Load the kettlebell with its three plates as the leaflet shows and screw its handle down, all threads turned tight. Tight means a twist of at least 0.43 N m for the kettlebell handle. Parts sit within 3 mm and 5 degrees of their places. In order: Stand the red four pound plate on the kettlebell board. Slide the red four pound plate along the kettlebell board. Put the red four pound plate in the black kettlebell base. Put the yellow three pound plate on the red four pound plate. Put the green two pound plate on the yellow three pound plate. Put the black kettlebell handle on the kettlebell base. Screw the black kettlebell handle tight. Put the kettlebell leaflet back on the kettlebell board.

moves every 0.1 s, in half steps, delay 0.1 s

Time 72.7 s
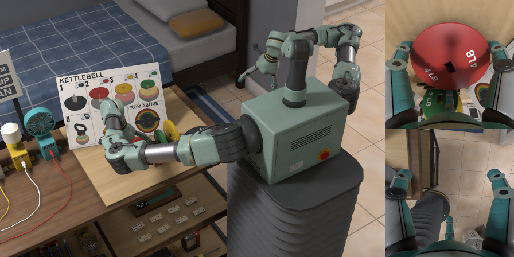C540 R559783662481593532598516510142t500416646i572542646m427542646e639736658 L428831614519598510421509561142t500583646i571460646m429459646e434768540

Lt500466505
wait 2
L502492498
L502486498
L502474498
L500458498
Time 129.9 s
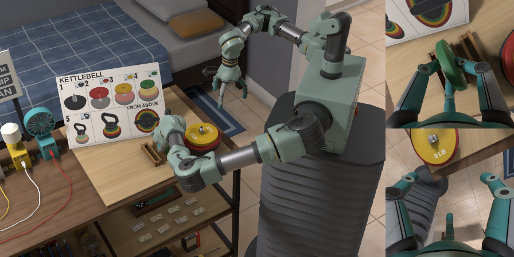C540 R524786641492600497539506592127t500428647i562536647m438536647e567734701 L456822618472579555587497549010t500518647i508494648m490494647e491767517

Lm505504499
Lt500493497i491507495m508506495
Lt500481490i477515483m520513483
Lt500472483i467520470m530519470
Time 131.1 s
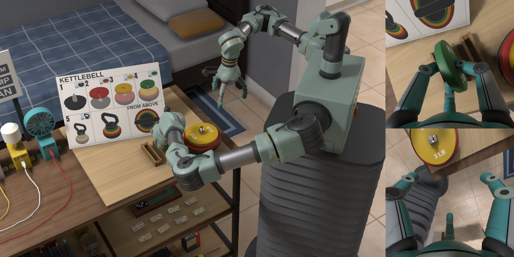C540 R524786641492600497539506592127t500428647i562536647m438536647e567734701 L456817617472579554587497549001t500513645i504495645m495497645e490765517

L493396491517500474500
L491402489521500470500
L499416490522500463500
L513432493524502461500
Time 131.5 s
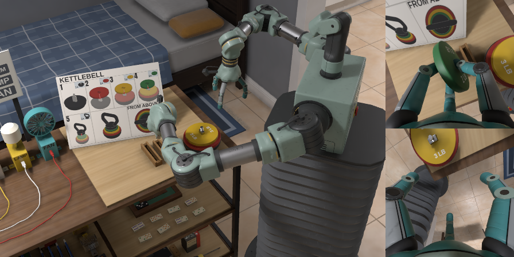C540 R524786641492600497539506592127t500428647i562536647m438536647e567734701 L455802617484577562586480548001t500513645i503495645m494497646e489758514

L527446493524500461500
L540458496526500461500
L548468497526500461500
R502494498500502500500 L552472498526502461500
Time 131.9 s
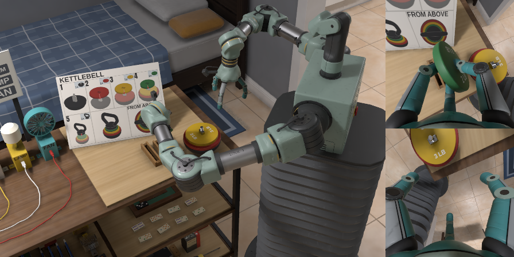C540 R524786641492600497539506592127t500428647i562536647m438536647e567734701 L459794616500569572579455543001t500513645i503495645m494497646e490759510

R497488494500506500500 L552476498524502461500
R491476489500512500500 L552480498524502461500
R484462484500520498500 L552482498524500461500
R475452476500528498500 L554486498524500461500
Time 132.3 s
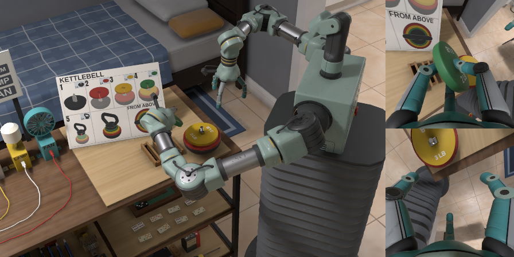C540 R523785640492600497543506590127t500428647i562536647m438536647e567734700 L468791616515557581567434534001t500513645i503495645m494497646e492765507

R467448471500536498500 L554488498524500461500
R462456468500540498500 L554492498524502461500
R460468466500544496500 L552496498524502461500
R460482466500544496500 L554498500524502461500
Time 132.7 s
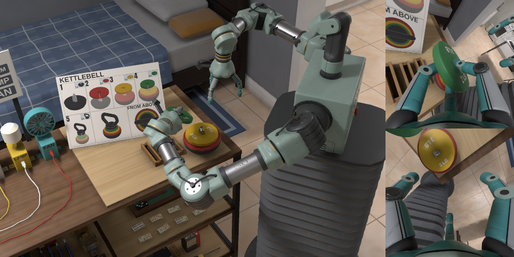C540 R517777635494600498560505580127t500428647i562536647m438536647e561729695 L476790616526541587550417524001t500513645i503495645m494497646e496773504

R460490466502546496500 L554502500524500461500
R460496466502544498500 L555504502524500461500
R460498466502546498500 L554506500524500461500
R460498464500544498500 L552506500524502463500
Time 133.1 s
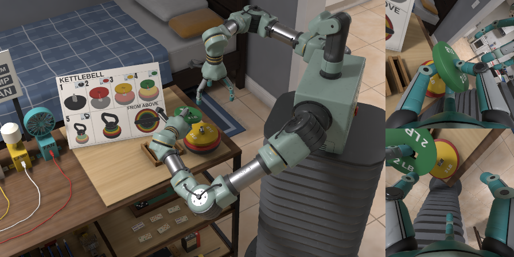C540 R510776630496600500579503562127t500428647i562536647m438536647e553728688 L485791617533523592530405512001t500513645i503494645m494497646e501782502

R458498466500546498500 L548506501522502465500
R460498466500544496500 L540506502517500472500
R460498466500546496500 L530504503512500479500
R462498468500542498500e467510451 L522500502509500487500
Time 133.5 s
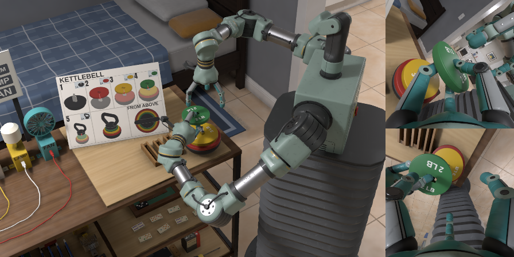C540 R503776625498600501591502542127t500428647i562536647m438536647e547728680 L491792617536506593514401502001t500513645i503494645m494497646e508793502

R465496472500538498500e469512453
R473496477500532498500
R480496484500524500500
R491498491
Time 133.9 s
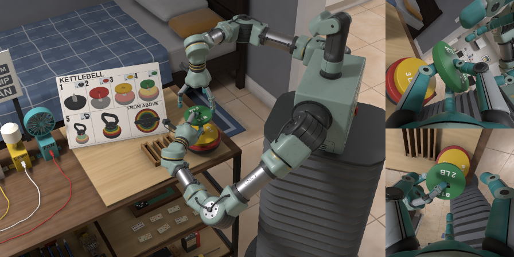C540 R497776620500600501598500521127t500428647i562536647m438536647e542729672 L494792617536501593508400498001t500513645i503494645m494497646e510796502

R498498496500506502500
hold
hold
hold
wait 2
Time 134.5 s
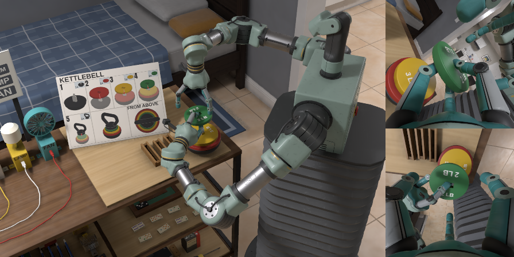C540 R495776618500600501599500515127t500428647i562536647m438536647e541730670 L494792617536501593508400498001t500513645i503494645m494497646e510796502

R506496501 L504494502
hold
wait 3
R504504500 L504492502498500502500
R506514499
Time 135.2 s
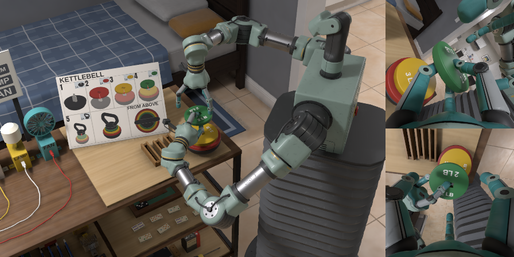C540 R495776618500600501599500515127t500428647i562536647m438536647e541730671 L494793617536501593508400498001t500513645i503494645m494497646e510796502

R506532499498500500500 L504492502496500504500
R508546499 L504494500496500504500
R508554499
R506552499
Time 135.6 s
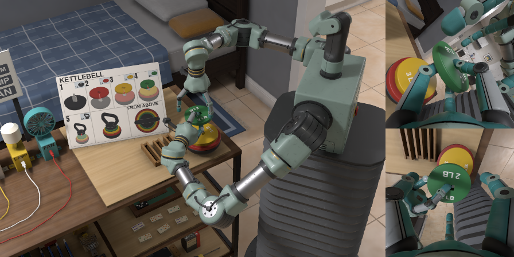C540 R496781618500600500599500515127t500428647i562536647m438536647e541733671 L494792617536504593510401500001t500513645i503494645m494497646e510795502

R504544500
R504530500
R504516502
hold
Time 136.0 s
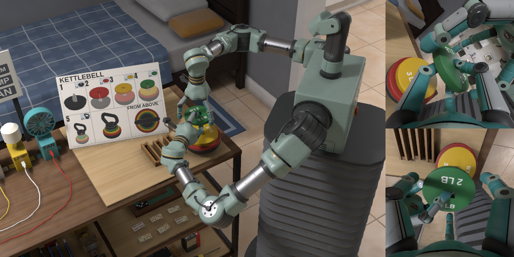C540 R496789618500600500599500515127t500428647i562536647m438536647e541739672 L494792617536504593511401500001t500513645i503494645m494497646e509794502

R504500502
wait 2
Rt500510500i493496500m507496500
Rt500513500i490494500m510494500
Ri490494500m510494500
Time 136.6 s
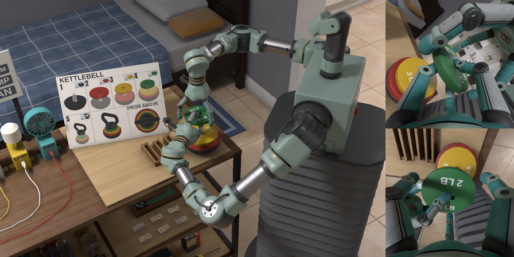C540 R496789618500600500599500515124t500430647i561535647m439535647e541740672 L494792617536504593511401500001t500513645i503494645m494497646e509794502

Rt500506500i490494500m510494500
Rt500499501i494497501m507496501
Rt500513501i479488499m523486499
Rt500528499i463479493m538478493
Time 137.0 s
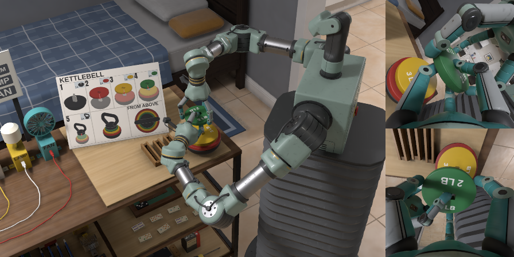C540 R496789618500600500599500515105t500438647i551529647m447530646e541740672 L494792617536504593511401500001t500512645i503494645m494497646e509794502

Rt500533497i459477490m542476490
hold
hold
Rt500531497
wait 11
Ri461476490m541475490 L504496502t500479486i474519474m529516473
Lt500493495i491509490m511506489
Lt500512501i515495500m488493499
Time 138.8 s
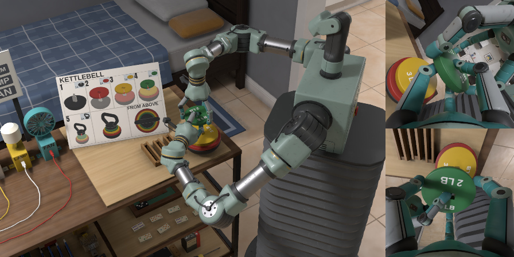C540 R496789618500600500599500515102t500439647i550528647m449529647e541740672 L494792617536504593511401500001t500512645i503494645m494497646e509794502

L504496500t500519502i524490502m480488501
Lt500521503m480490502
Lt500511501i520493502m483492502
Lt500503501i513497501m494497501
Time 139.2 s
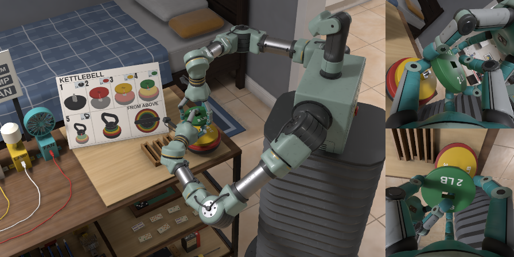C540 R496790618500600500599500515102t500439647i550527647m449528647e541740672 L494792617536504593511401500037t500529646i520485646m478487646e509794502

Lt500499500i509499500
L504500500i501501500m501501500
L504502500i496502500
L499504488i495502500
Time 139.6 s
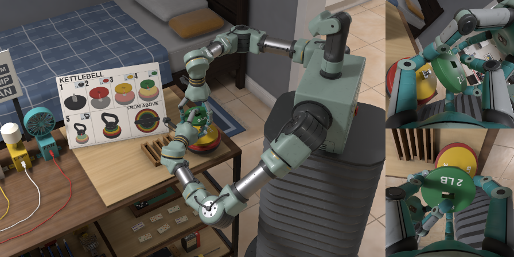C540 R496790618500600500599500515102t500439647i550527647m449528647e541740672 L494792617536504593511401500051t500532647i532483647m472484647e510794502

L491506469i496501500
L480506444500500502500
L471502419
R504492500500498500500 L466496407494498505500
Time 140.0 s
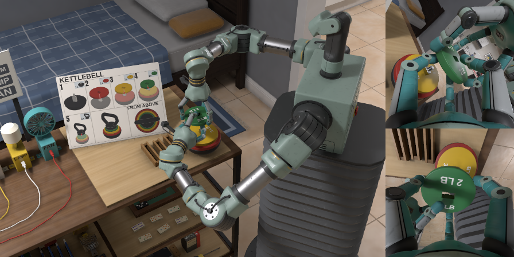C540 R496790618500600500599500515102t500439647i550527647m449528647e541740672 L492794611536504593511401500047t500531647i527484647m473484647e510794499

R504494502500494500500 L469486413489496509500
R507496505500488500500 L472478429479494514500
R507498511500478500500 L478470448472492521500
R510502515500468500500 L482466460467490526500
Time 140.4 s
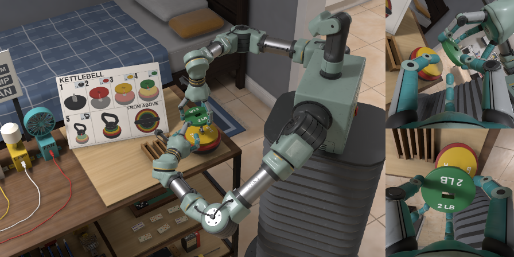C540 R496790618500600500598500517102t500439647i550527647m449528647e541740672 L486793598534510593515401505047t500531647i527484647m473484647e511788489

R510504517500460500500 L484466467463490528500
R510506517498456500500 L484466467463488528500
R510506517498454500500m540475490 L484466467463488528500
R510506517498454500500 L484468467463488528500
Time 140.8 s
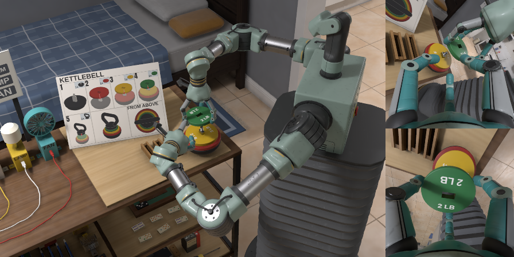C540 R497792621501600500592499540102t500439647i550527647m449528647e543739674 L482788591524536590530409528047t500531647i527484647m473485647e508775481

R510506517500452502500 L484470467463488528500
R510506517500454502500 L484472467463488528500
R508506515500454502500e507502511 L485474469463488528500
R507506511500454500500 L487476469463488528500
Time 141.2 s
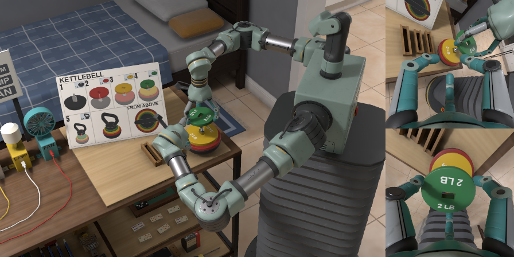C540 R498795623500600500580500560102t500439647i550527647m449528647e544739677 L479785586513554583539420546047t500531647i527484647m473485646e506763476

R507508507500452500500 L485480469463488528500
R505508506500452500500 L485480469463488528500
R504506504500454500500 L485484469463488528500
R504506502500454500500 L487484469463488526500
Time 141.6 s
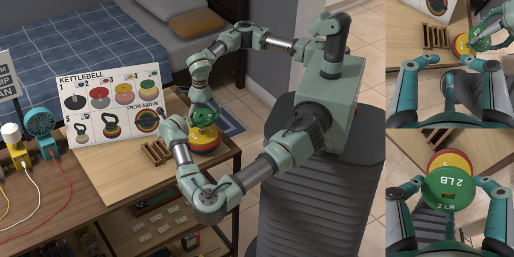C540 R498798625501600500558500581102t500439647i550527647m449528647e545739678 L475782580496573568547441566047t500531647i527484647m473485646e504754476

R504506502500454500500 L487488469463488526500
R504506500498454500500 L485488471463488528500
R504508500498454500500 L485492471463490528500
R504508500498454500500i461476490m539474490 L485492471463488528500
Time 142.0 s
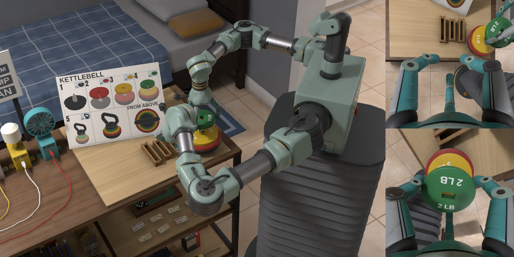C540 R499800625501600500535500594102t500439647i550527647m449528647e545739678 L472781574479584551550464579047t500531647i527484647m473485646e501748478

R504506502500452500500 L487494471463488528500
R502506502500452502500 L487496471463488528500
R502506502500452502500 L487496471463488526500
R504506500498456500500 L487498475468490523500
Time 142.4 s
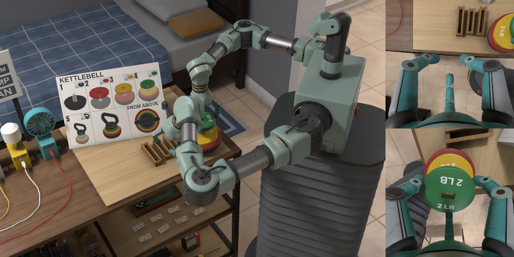C540 R498802625501600500508500600102t500438647i550527647m449528647e545738678 L468781569463588531548490587047t500531647i527484647m473485646e498742481

R504504500498460500500 L490496481476492519500
R504502500498468500500 L495496488483496512500
R502498500500476500500 L499496494491498507500
R504496502500484500500
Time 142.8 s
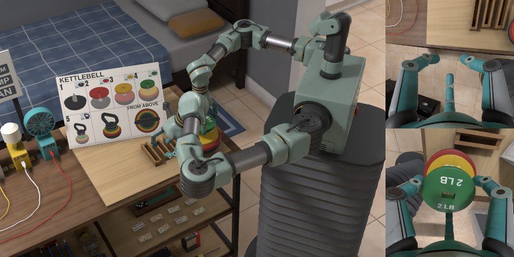C540 R498805625500600500486500599102t500438647i550527647m449528647e545738678 L466781565453587517544506589047t500531647i527484647m473485646e496737485

Ri462475490
hold
hold
R502494502
R500498502
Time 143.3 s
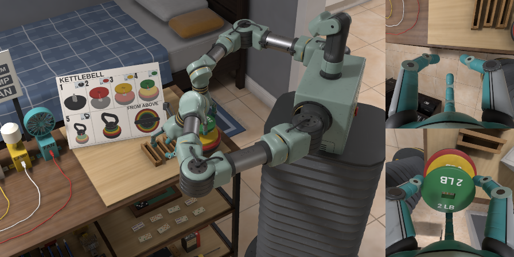C540 R499805625501600500480500598102t500438647i550527647m449528647e545738678 L466781565453587516544508589047t500531647i527484647m473485646e496737486

R498506504e500518500 Le496502504
R498514504498502502500e500522500
R500522504e500526500 Le498496502
R502526502e500526498
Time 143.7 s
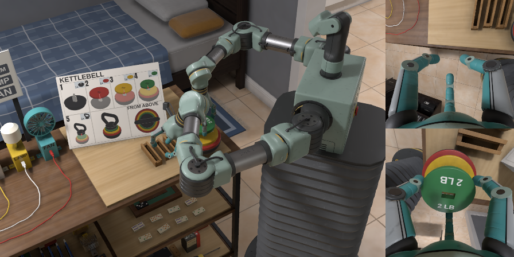C540 R498807625500600499481501598102t500438647i550527647m449528647e545740678 L465781565453587516544508589047t500531647i527484647m473485646e496737486

R504528502500500500500
R504524502
R504518502
R504512500
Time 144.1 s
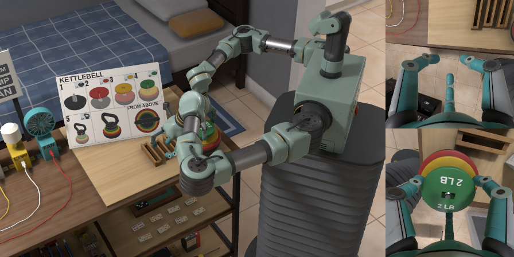C540 R498813625500600499481501598102t500438647i550527647m449528647e545744678 L466781565453587516544508589047t500531647i527484647m473485646e496736486

hold
hold
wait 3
R502496502
R502500502i463474490
